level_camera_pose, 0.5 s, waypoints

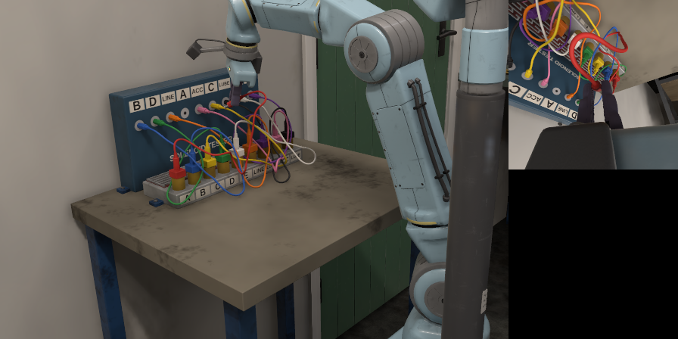R -57 289 1231, -20 96 18, 17 22 -96, 11. Camera 504, -2 34 94, 100 5 0
R486572558480596518517522404011

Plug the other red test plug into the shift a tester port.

R473576575457581541438507422000
